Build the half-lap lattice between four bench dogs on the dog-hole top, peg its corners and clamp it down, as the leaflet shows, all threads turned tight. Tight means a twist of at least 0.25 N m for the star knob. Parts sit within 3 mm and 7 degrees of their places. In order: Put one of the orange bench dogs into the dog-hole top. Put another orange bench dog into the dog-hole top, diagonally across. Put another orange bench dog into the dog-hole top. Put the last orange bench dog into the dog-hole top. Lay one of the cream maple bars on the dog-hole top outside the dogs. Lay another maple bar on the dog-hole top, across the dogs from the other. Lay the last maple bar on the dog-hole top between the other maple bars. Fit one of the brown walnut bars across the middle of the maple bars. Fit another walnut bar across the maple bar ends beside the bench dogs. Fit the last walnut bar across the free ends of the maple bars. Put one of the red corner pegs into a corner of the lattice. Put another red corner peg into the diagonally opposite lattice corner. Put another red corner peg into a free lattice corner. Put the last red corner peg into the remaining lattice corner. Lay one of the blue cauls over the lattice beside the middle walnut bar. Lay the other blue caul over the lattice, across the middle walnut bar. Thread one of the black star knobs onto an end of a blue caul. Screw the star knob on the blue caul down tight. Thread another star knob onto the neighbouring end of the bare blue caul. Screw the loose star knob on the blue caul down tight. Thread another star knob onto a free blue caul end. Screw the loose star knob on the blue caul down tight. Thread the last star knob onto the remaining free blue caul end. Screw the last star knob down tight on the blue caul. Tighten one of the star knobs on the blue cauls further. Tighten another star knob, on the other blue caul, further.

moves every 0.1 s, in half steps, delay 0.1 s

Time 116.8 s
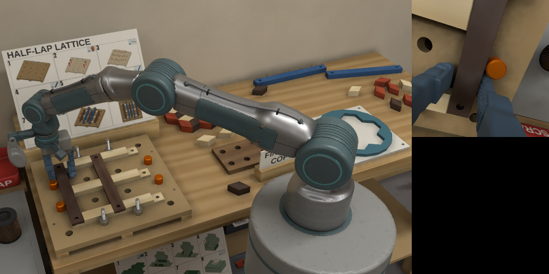C538 R395759533500600499410500457039e479658505

R504468500
R507442499
R513422502500498500500
R534402507500492500500
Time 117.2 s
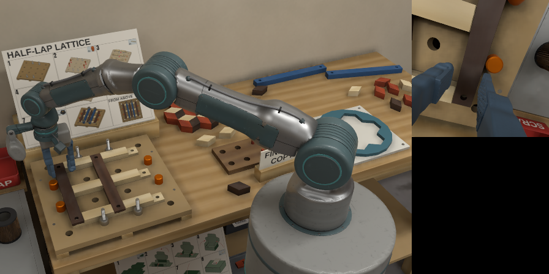C538 R395751533500600499410499457039e480653505

R562396514500486500500
R592410522500480500500
R614438525501476498500
R626466531499474497500
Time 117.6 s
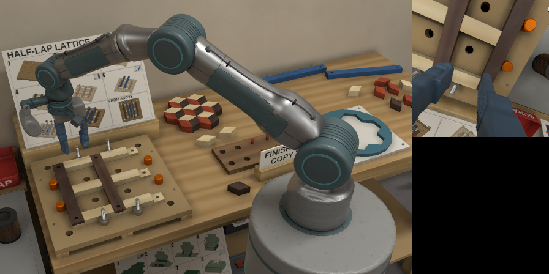C538 R410732537499600500415499447039e489630505

R630482531498472499500
R632492533498472499500
R632494531501470498500
R632498531501470499500
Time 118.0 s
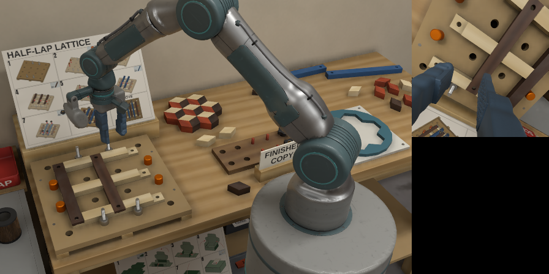C538 R434729544499600499426499432039e505611508

R631498532500472497500
R632498534500472497500
R633498533500472497500
R633498534500472497500
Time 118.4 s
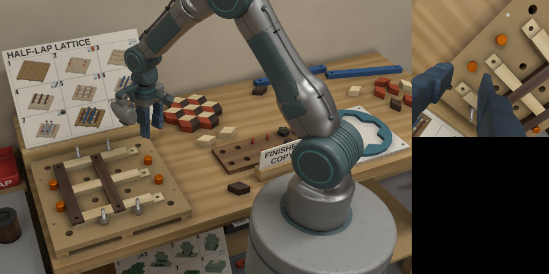C538 R465729552499600499445499417039e520600510

R632498533501470497500
R632498532502470499500
R632498534502472499500
R633498534499472498500
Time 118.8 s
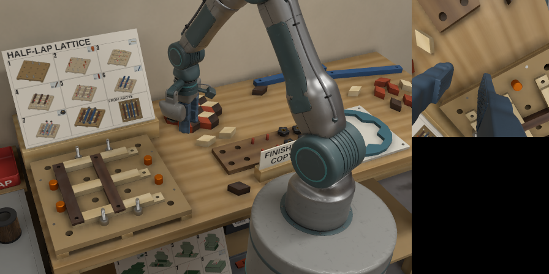C538 R490729558499600500462499408039e534593513

R633498534499472498500
R632498530501472498500
R634498526501472498500
R634500522502470498500
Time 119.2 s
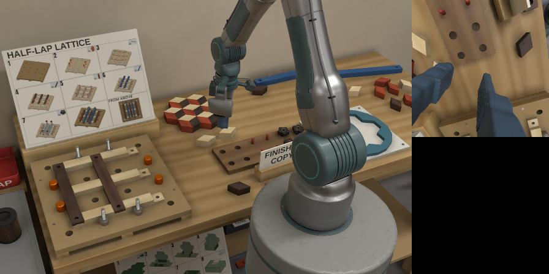C538 R521729565499600499485499401039e548589515

R635498519502470498500
R635498515500472496500
R636498508500472496500
R634500499500472498500
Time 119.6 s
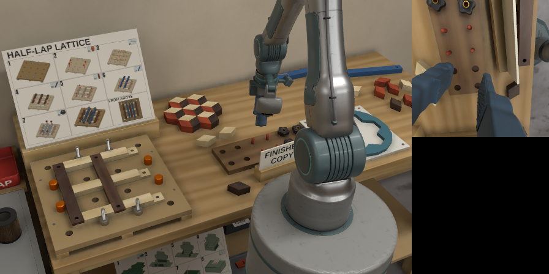C538 R546729569499600499504499400039e561587516

R634498488502472498500
R633498475503472496500
R630500463501472496500
R623514453499474496500
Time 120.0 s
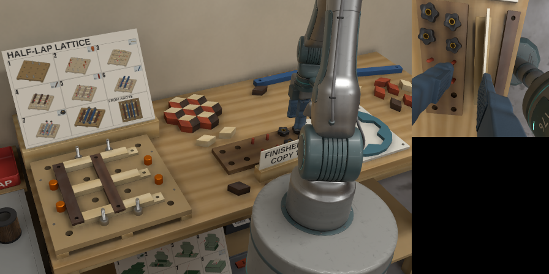C538 R575729567498600500525501403039e574585514

R614532452499478496500
R590568458501482498500
R563598472501488498500
R533606484499494497500
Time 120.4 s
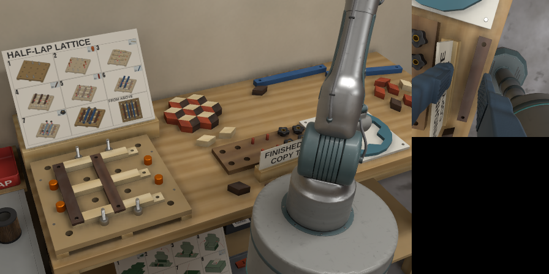C538 R600740556498600500542501409039e587587517

R511596494
R501568498
R499540497
R500516496
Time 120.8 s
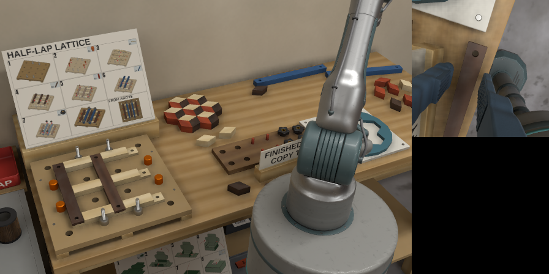C538 R603758556499600499543500410039e596600534

R499504497
hold
hold
hold
